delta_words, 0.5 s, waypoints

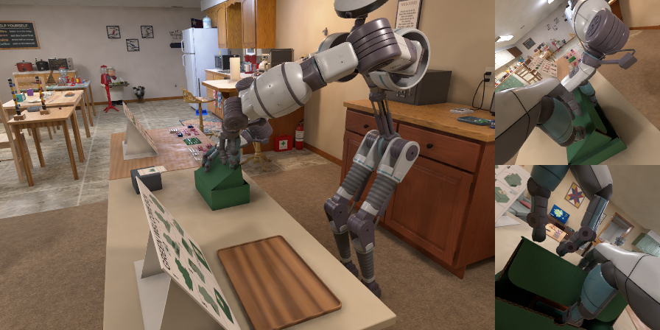R -126 488 1258, -35 93 -11, -89 -37 -28, 95, tips 21 0 153, 30 116 154, 6 116 154. L -77 416 1170, -4 100 8, 38 9 -92, 24, tips 21 -35 153, 30 -80 155, 6 -80 154. Base. Camera 586, -1 35 94, 100 2 0

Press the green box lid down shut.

R right 7 up 17 away 1 tipaway 1 tipright 3 close 1t501501500i500499500m500500500 L right 10 down 22 away 6 tipaway 0 open 1t500500500i500499500
